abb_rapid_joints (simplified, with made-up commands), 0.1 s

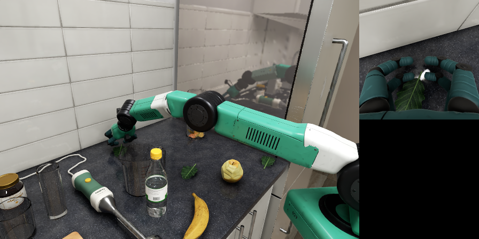R joints 39 76 36 -32 34 138, 654 -584 23, 27 -61 -74, -91 -41 0, 20, tips 18 -18 131, 18 18 130, -18 18 130, -18 -18 130. Torso joints 744. Camera 509 338 507, -12 -91 -39, -99 12 3
MoveAbsJ [39.3,75.9,35.6,-32.4,34.2,138.1], v10, fine, tool0;
g_MoveTo 19.7;
Set_thumb [18.4,-17.8,130.8];
Set_index [18.4,17.9,130.4];
Set_middle [-18.4,17.9,130.4];
Set_ring [-18.4,-17.9,130.5];
Set_torso [744.3];

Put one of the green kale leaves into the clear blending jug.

MoveAbsJ [39.4,76.8,34.9,-32.7,33.8,138.4], v50, fine, tool0;
g_MoveTo 19.4;
Set_thumb [18.4,-18.1,130.7];
Set_index [18.4,18.2,130.3];
Set_middle [-18.4,18.2,130.3];
Set_ring [-18.4,-18.2,130.3];
